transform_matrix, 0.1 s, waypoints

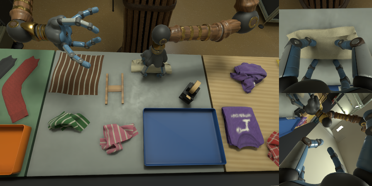R 458 -265 330, 1 100 0, -1 0 100, 25, tips 0 -23 179, 139 0 161, 0 22 179, -139 0 161. L 415 7 22, 0 0 -100, -70 71 0, 90, tips 0 55 179, 54 0 178, 0 -55 179, -55 0 179. Base. Camera 890 -125 800, -37 7 -93, 1 100 7
right matrix: -1.000 -0.006 0.005 0.458 0.005 0.000 1.000 -0.265 -0.006 1.000 0.001 0.330; gripper: 0.025; thumb: 0.000 -0.023 0.179; index: 0.139 0.000 0.161; middle: 0.000 0.022 0.179; ring: -0.139 0.000 0.161
left matrix: -0.712 -0.702 -0.002 0.415 -0.702 0.712 0.004 0.007 -0.001 0.004 -1.000 0.022; gripper: 0.090; thumb: 0.000 0.055 0.179; index: 0.054 0.000 0.178; middle: 0.000 -0.055 0.179; ring: -0.055 0.000 0.179
base: 0.000 0.000 0.000

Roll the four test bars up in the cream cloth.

right matrix: -1.000 -0.006 0.005 0.458 0.005 -0.001 1.000 -0.265 -0.006 1.000 0.001 0.329; thumb: 0.000 -0.022 0.178; index: 0.140 0.000 0.160; middle: 0.000 0.021 0.178; ring: -0.140 0.000 0.160
left matrix: -0.712 -0.703 -0.001 0.415 -0.703 0.712 0.003 0.007 -0.001 0.003 -1.000 0.021; gripper: 0.089; index: 0.055 0.000 0.179; middle: 0.000 -0.054 0.179
base: 0.000 -0.001 0.000
